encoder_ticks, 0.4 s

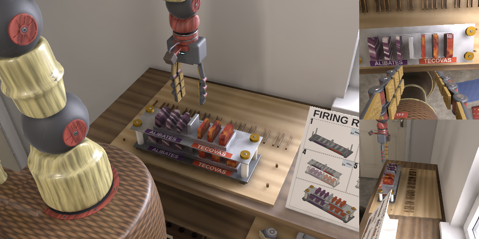R joints 13 -7 36 113 0 37 -11, 431 -94 290, 1 0 -100, -4 -100 0, 57. Torso joints 325. Base. Camera -388 -516 956, 67 38 -63, 44 -90 -8
2200,1973,2461,3331,2048,2467,1920,57,325,0,0,2048

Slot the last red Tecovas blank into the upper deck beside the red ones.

2198,1960,2462,3346,2051,2467,1920,115,324,0,0,2048
